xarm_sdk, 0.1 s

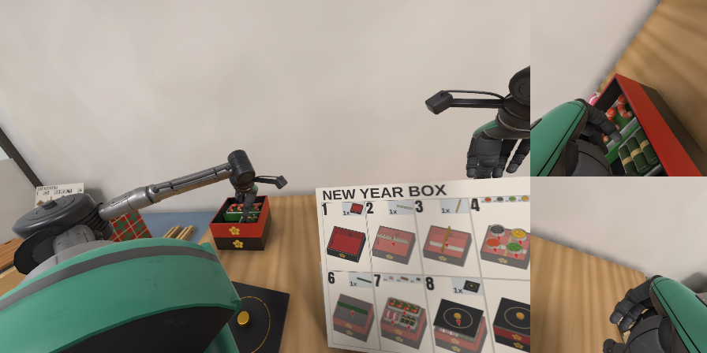R 657 135 237, 7 2 -100, 95 31 8, 18, tips 15 30 124, 20 63 125, 3 63 126, -13 63 122, -28 66 110. L 316 556 117, -29 16 -94, -66 -74 7, 24, tips 15 -19 124, 15 -74 125, 6 -43 74, -10 -40 66, -21 -39 59. Base. Head 57 17. Camera 142 79 448, 45 80 -39, 83 -54 -17
right.set_servo_cartesian([657.4, 134.9, 237.1, 175.6, 0.1, 108.2])
right.set_gripper_position(160)
right.move_thumb(14.8, 30.0, 124.3)
right.move_index(20.4, 63.5, 124.9)
right.move_middle(3.4, 62.8, 125.7)
right.move_ring(-13.0, 63.4, 121.7)
right.move_little(-27.7, 65.9, 109.6)
left.set_servo_cartesian([316.1, 556.4, 116.9, 175.7, 18.8, -43.1])
left.set_gripper_position(214)
left.move_thumb(14.8, -19.5, 124.5)
left.move_index(14.9, -74.3, 125.4)
left.move_middle(6.3, -43.1, 74.1)
left.move_ring(-10.0, -40.1, 65.9)
left.move_little(-21.1, -38.6, 59.1)
base.move(0.0, 0.0, 0.0)
head.move(57.3, 17.3)

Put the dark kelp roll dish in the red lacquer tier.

right.set_servo_cartesian([657.0, 135.0, 237.4, 175.6, 0.1, 108.2])
right.set_gripper_position(159)
right.move_thumb(14.8, 29.8, 124.5)
right.move_little(-27.6, 66.0, 109.6)
left.set_servo_cartesian([316.1, 554.8, 114.8, 178.5, 9.2, -43.4])
left.set_gripper_position(187)
left.move_thumb(14.8, -22.5, 124.5)
left.move_index(14.9, -70.3, 125.3)
left.move_middle(6.3, -43.1, 74.6)
left.move_ring(-10.1, -40.2, 66.2)
left.move_little(-20.8, -38.6, 59.2)
